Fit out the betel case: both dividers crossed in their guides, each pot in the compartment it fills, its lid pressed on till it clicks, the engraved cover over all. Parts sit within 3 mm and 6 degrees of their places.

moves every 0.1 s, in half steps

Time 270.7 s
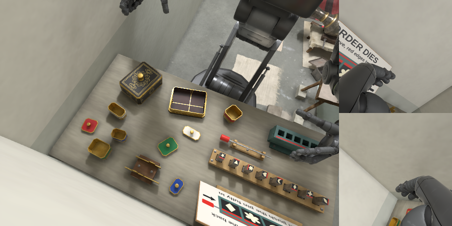C566 R484601373485530406402510519096t515488623i521606624m504606625r487607622l472604602e486638461 L586628295404498529529504596096t515512623i521394624m504394625r487393622l472396602e667666369

R500498500 L500498500
R502492500e525530475 L500492500e506492499
R502478500e572564434 L500478500e516474496
R500466500e607568409 L502468500e520460497
R500466500e624550401 L502468500e518458498
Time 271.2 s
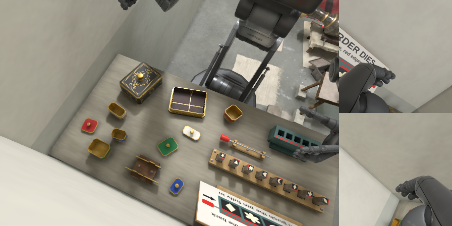C566 R484596373486530406402510518096t515488623i521606624m504606625r487607622l472604602e499648448 L586624295404499529529504596096t515512623i521394624m504394625r487393622l472396602e669661368

R500478500e626538401 L502476500e514468498
Re610528415 Le510486499
hold
Re518504484
hold
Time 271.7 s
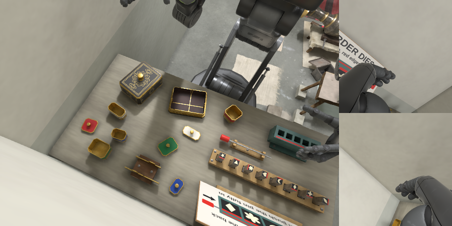C566 R484594372485531406402510518096t515488623i521606624m504606625r487607622l472604602e520654432 L586621295404498529529504596096t515512623i521394624m504394625r487393622l472396602e672656368

hold
B500500502
B502502511
B504506526
L500500498 B505510541
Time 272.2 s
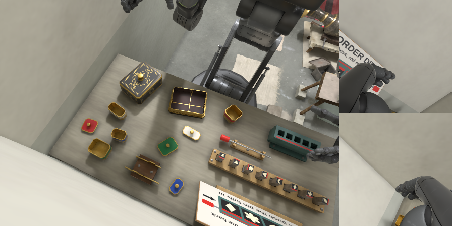C566 R488594365490530405401510513096t515488623i521606624m504606625r487607622l472604602e521654427 L594621293403499524524504597096t515512623i521394624m504394625r487393622l472396602e675656369

B507512553
B508514563
B509515568
B509516568
B508515564
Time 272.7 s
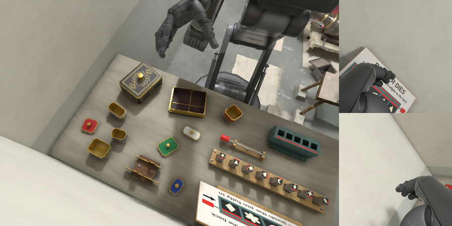C566 R514594330514530406401510489096t515488623i521606624m504606625r487607622l472604602e530654400 L634621287400499500500504600096t515512623i521394624m504394625r487393622l472396602e692657380

B507512556
R499498504 B506510546
B504507530
B502503515
hold
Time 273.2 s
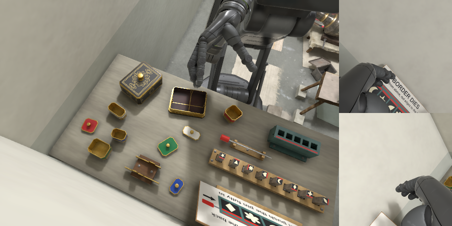C566 R530594316525530408403510477096t515488623i521606624m504606625r487607622l472604602e538654385 L655621288401498487487504599096t515512623i521394624m504394625r487393622l472396602e702656389

hold
hold
hold
hold
hold
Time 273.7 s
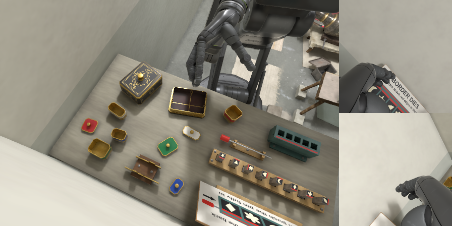C566 R529594317525530408403510477096t515488623i521606624m504606625r487607622l472604602e538654385 L654621288401498487487504599096t515512623i521394624m504394625r487393622l472396602e702657389

Rr500497501
Ri501500500m501500500r500476499l501488505
Ri502500500m502500500r501442481l504457504
Ri502500500r502440455l507437480
Rr503462450l506450456
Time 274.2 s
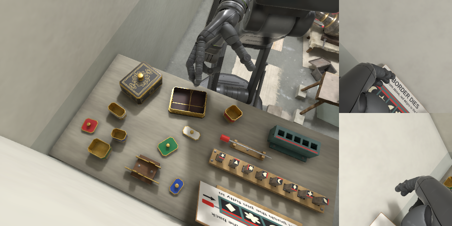C566 R529594317525530408403510477096t515488623i523605624m506606625r488550602l476560605e538654385 L654621288401498487487504599096t515512623i521394624m504394625r487393622l472396602e702657389

Rr501489468l503478458
Rr501499489l500498477
Rl500501492
R494498497502498502500t500503501i501493501m500496500r500501495l500501496
R476494485508494503500t500509501i501488501m500491500e456480490
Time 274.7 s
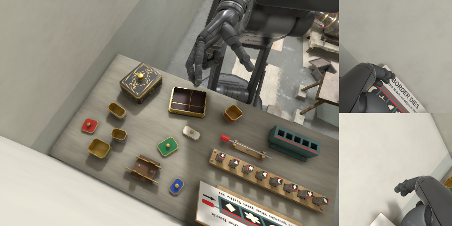C566 R529594316526532409404510476096t515489623i524601625m506604625r490540568l478539560e537653385 L654621288401498487487504599096t515512623i521394624m504394625r487393622l472396602e702657389

R458490473517490506500t500511501i500486501m500488500e427462481
R443488463523486509500t500511500i500488500m500488500e426448471
R434486456526484511500t500512500i500489500m500488500e435442468
R429486453528482512500t500512500i500489500m500488500
R429486451528482514500t500514500i500489500m501488500
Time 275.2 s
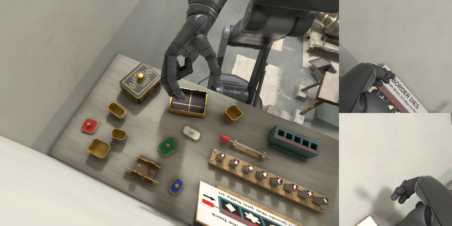C566 R512592305534554423407508464060t515508624i524581626m506584625r490540566l478539560e519640378 L654621288401499487487504599096t515512623i521394624m504394625r487393622l472396602e702657389

R425488447526482515500t500512500i500488500m501488500
R422494446526484517500t500511500i500488500m500488500
R427502451526484517500t500510500i500489500m500488500
R436510456526482517500t500509500i500494500m500490500
R448522460523484519500t500508500i500496500m500495500
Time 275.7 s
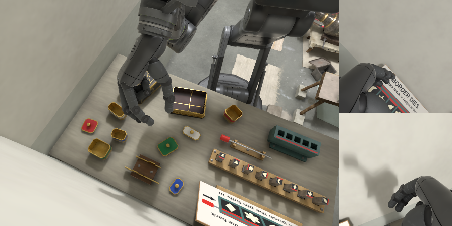C566 R494593293536575444413506451029t515524624i524566626m507568625r490540566l478539560e507622373 L654621288401499487487504599096t515512623i521394624m504394625r487393622l472396602e702657389

R457538467521484523500t500503500m500497500
R468554474521484525500t500500499
R477564479520484526500t500507498i499496498m500495498r500500499l501500499
R484576482518484528500t500502500i500500499m500499500r501500500l501500500
R486582486518484528500t500505499i500497499m500497499r500500499l500500499
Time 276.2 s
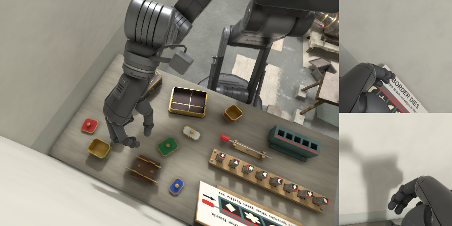C566 R485611285522592468422497437018t515530624i523563624m506563625r490540566l479539559e503620374 L654621288401499487487504599096t515512623i521394624m504394625r487393622l472396602e702657389

R488584487518482526500t501510497i499495499m499495498r500500497l500500498
R488582487518482526500t500498501i500502501m500502501r500500499l500500499
R488584487518484528500t500496502r500500501l500500501
R488582487518484526500
R488586487520484526500m500501500
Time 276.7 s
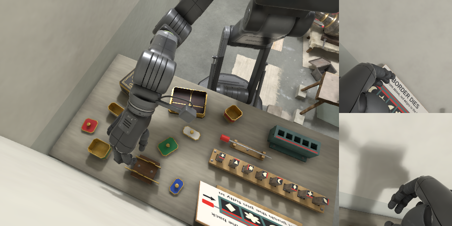C566 R480635282502599487435492424020t515530625i523564625m506565626r490540566l478539559e504624377 L654621288401499487487504599096t515512623i521394624m504394625r487393622l472396602e702657389

R490584487520484526500t500499500
R490582487518484526500
R489584489518482528500
R489584489518482526500
R489584489518484526500
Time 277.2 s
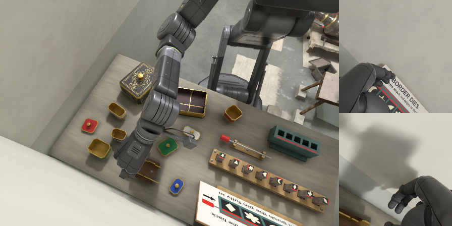C566 R476659279478598504451493413021t515529624i524565625m506564625r490540566l478539559e507627376 L654621288401499487487504599096t515512623i521394624m504394625r487393622l472396602e702657389

R489582489517486524500
R491576491515486520500
R495558495508490515500
R498536498503496510500
R500516502
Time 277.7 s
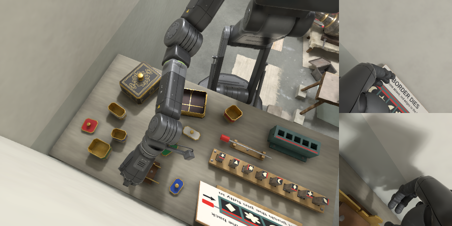C566 R473676277464593511459495409021t515529624i524565625m506564625r490540566l478539559e512628372 L654621288401499487487504599096t515512623i521394624m504394625r487393622l472396602e702657389

hold
hold
R500496500
hold
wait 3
R501496504
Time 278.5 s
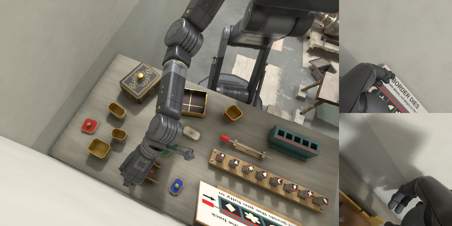C566 R474676277464593511459495409021t515529624i524565625m506564625r490540566l478539559e513628372 L654621288401499487487504599096t515512623i521394624m504394625r487393622l472396602e702657389

hold
R501496504
hold
hold
R499518504
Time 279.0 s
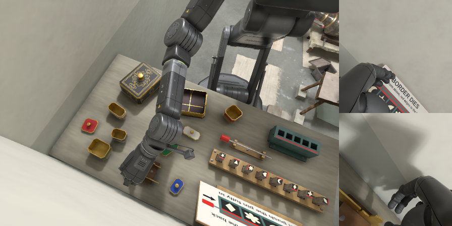C566 R474675277464593511459495409021t515529624i524565625m506564625r490540566l478539559e512628372 L654621288401499487487504599096t515512623i521394624m504394625r487393622l472396602e702657389

R499538504
R501542504
R501536504
R501532504
R500526502
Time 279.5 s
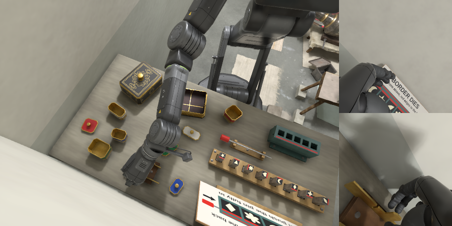C566 R473686278464593511459495409021t515529624i524565625m506564625r490540566l478539559e515630372 L654621288401499487487504599096t515512623i521394624m504394625r487393622l472396602e702657389

R502514502
hold
R500498502
Rt500503500i500497500m500497500
Rt500505500i500495500m500495500
Rt500505500i500495500m500495500
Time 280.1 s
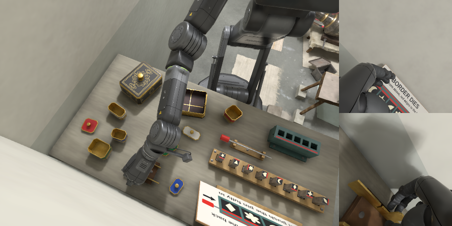C566 R473688278464593511459495409014t515532624i524561626m506561625r490540566l478539559e516630371 L654621288401499487487504599096t515512623i521394624m504394625r487393622l472396602e702657389

Rt500505500i500494500m500495500
Rt500505500i500495500m500495500
Rt500505500i500494500m500495500
Rt500505500i500494500m500495500
Rt500505500i500495500m500495500
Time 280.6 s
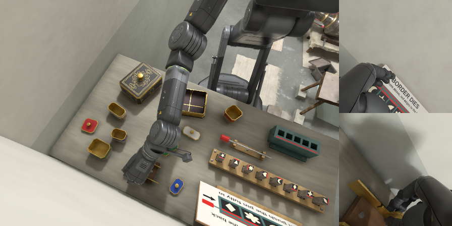C566 R474688278464593511459495409001t515538625i524554626m506554626r490540566l478539559e516630371 L654621288401499487487504599096t515512623i521394624m504394625r487393622l472396602e702657389

Rt500502499i500498499m500499499
Rt500507497i499497498m500498498r500500499l501500499
Rt501512495i499496497m499496497r500500497l501500497
Ri498495498
R500496502m499495498r500500497l501500497
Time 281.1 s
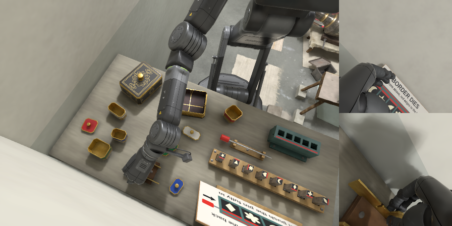C566 R473688278464593511459495409000t515540624i524553625m506554625r490540563l479539557e516630371 L654621288401499487487504599096t515512623i521394624m504394625r487393622l472396602e702657389

R500486502i498494498r500500497l501501498
R500476502l501501498
R500468502i499494498r500500497l500500498
R500464502
R500468502r500501497l500500498
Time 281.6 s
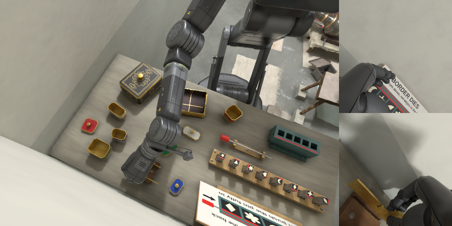C566 R473682278464593511459495409000t515540624i523553626m506553625r491540559l479539554e514630372 L654621288401499487487504599096t515512623i521394624m504394625r487393622l472396602e702657389

R500476502
R500484500
Rr499501499l500501499
hold
hold
R508482513500498500500r500501499l500501499
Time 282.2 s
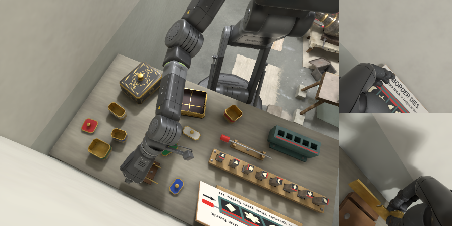C566 R473679278464593511459495409000t515540624i523553626m506553625r490541557l479541552e513629372 L654621288401499487487504599096t515512623i521394624m504394625r487393622l472396602e702657389

R516466526500496500500
R528458547500494500500
R539460566500490500500
R547472581500490502500
R552486586502492502500
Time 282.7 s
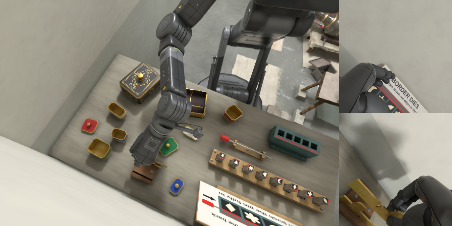C566 R482671292462592508466494406000t515540624i523553626m506553625r490542556l478541551e505637389 L654621288401499488487504599096t515512623i521394624m504394625r487393622l472396602e702657389

R554496586502492500500e470518579
R554498588502492500500e470510579
R554498588502492500500
R554498588502492500500
R554498586502492500500
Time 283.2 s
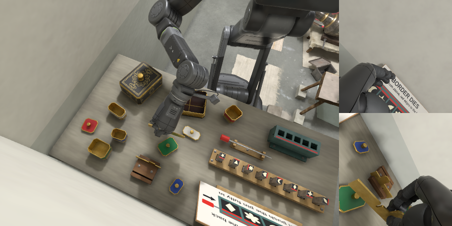C566 R496670315461592505474494404000t515540624i523553626m506553625r490542556l478541551e498640410 L654621288401499488487504599096t515512623i521394624m504394625r487393622l472396602e702656389

R554500588500490500500
R554500588500492500500
R554500586502492500500
R551502584502492502500
R549508580502492502500
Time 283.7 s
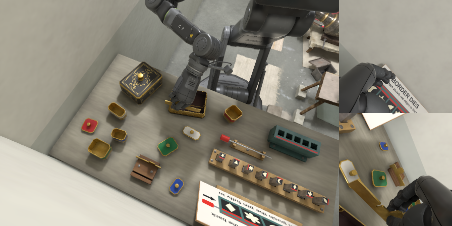C566 R511670339460591502482494402000t515540624i523553626m506553625r490542556l478541551e494639429 L654621288401499488487504599096t515512623i521394624m504394625r487393622l472396602e702656389

R539522564502494500500
R526532543500494500500e499492536
R513536521
R505532505
R502520498502500500500
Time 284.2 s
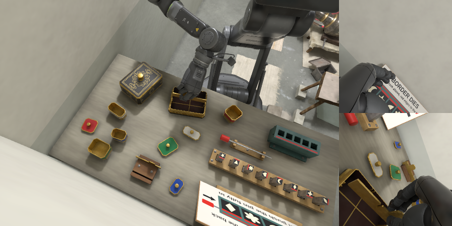C566 R517678349459591500486494401000t515540624i523553626m506553625r490542556l478541551e495638438 L654621288401499487487504599096t515512623i521394624m504394625r487393622l472396602e702657389

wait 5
R500498498
hold
R500500498
hold
hold
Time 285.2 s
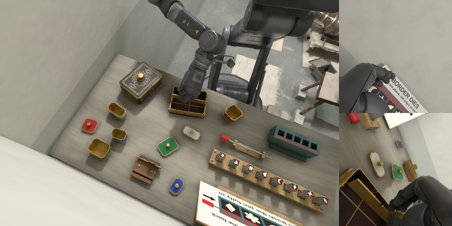C566 R517679348459591501486495401000t515540624i523553626m506553625r490542556l478541551e495638437 L654621288401499487487504599096t515512623i521394624m504394625r487393622l472396602e702657389

hold
R500502500496498499500
R500508500492498499500t500510497i499493497r500501499
R500510500494498499500
R500510500
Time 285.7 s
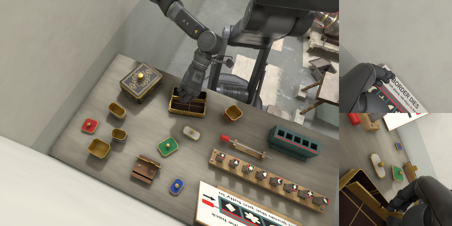C566 R517681348460592496488491401000t515539624i524552625m506553625r490543556l478542551e495638440 L654621288401499487487504599096t515512623i521394624m504394625r487393622l472396602e702657389

R500510500
R502506498
R504502497
R502502500499500496500
R498506500499500490500
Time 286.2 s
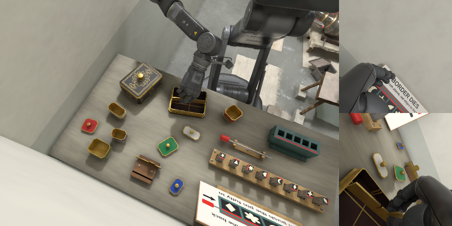C566 R517683348462592496488491401000t514539624i524552625m506553625r490543556l478542551e495638440 L654621288401499487487504599096t515512623i521394624m504394625r487393622l472396602e702657389

R496506501498500488500
R496504501499500496500
R498504500500500502500
R498506498
R498510498
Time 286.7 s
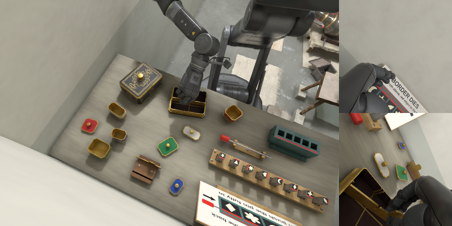C566 R517685348464593495487490401000t515539624i524552625m506553625r490543556l478542551e495637441 L654621288401498487487504599096t515512623i521394624m504394625r487393622l472396602e702657389

R498512500
R496512501
R498498500t502511496i498495498
hold
hold
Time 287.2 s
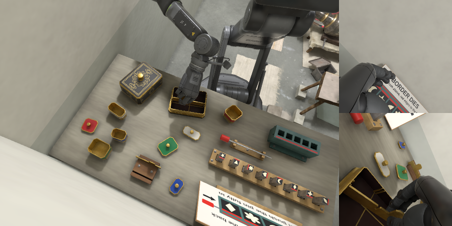C566 R517685348464593496487491401000t514539624i523552625m506553625r490543556l478542551e495638442 L654621288401499487487504599096t515512623i521394624m504394625r487393622l472396602e702657389

hold
hold
hold
R500484500
R500470500
R500466498
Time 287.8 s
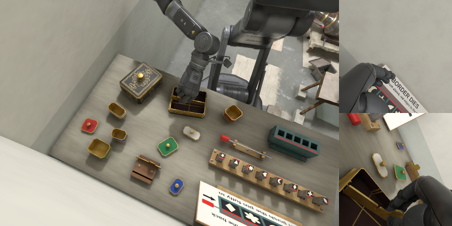C566 R517682348464593496487491401000t514539624i523552625m506553625r490543556l478542551e494636441 L654621288401499487487504599096t515512623i521394624m504394625r487393622l472396602e702657389

R500470498
R500482500
hold
R500498500
hold
hold
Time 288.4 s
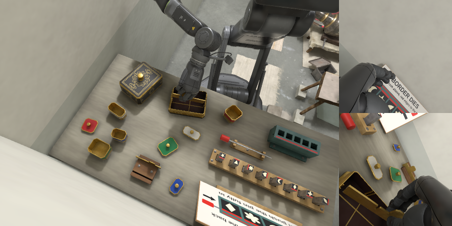C566 R517678348464593496487490401000t514539624i523552625m506553625r490543556l478542551e493635441 L654621288401499487487504599096t515512623i521394624m504394625r487393622l472396602e702657389

R500498498499504492500t503511496
R498498498498508484500
R496498501498510482500
R498496500498508484500
R500496500499504490500
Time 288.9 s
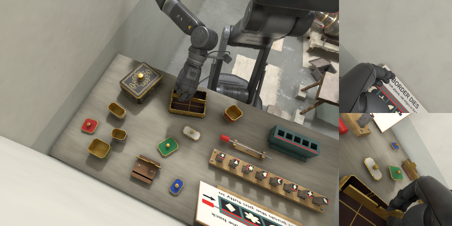C566 R516678348476597496480491402000t515539624i523552625m506553625r490543556l478542551e492634442 L654621288401499487487504599096t515512623i521394624m504394625r487393622l472396602e702657389

hold
hold
R500498498
R500500498
R500504498
R500508500
